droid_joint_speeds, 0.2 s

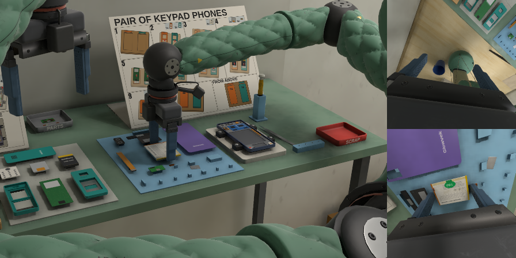R joints 103 38 -100 112 -81 85 6, 703 -81 21, 0 0 -100, -92 39 0, 87. L joints 120 65 -82 120 -60 112 -118, 550 329 302, 0 0 -100, 0 -100 0, 110. Torso joints 489. Camera -111 798 604, 58 -71 -41, -77 -64 3

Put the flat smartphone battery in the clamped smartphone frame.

[0.00, 0.00, 0.00, -0.01, 0.00, 0.00, 0.00, 0.31, 0.00, 0.00, 0.00, 0.00, 0.00, 0.00, 0.00, 0.00, 0.000]
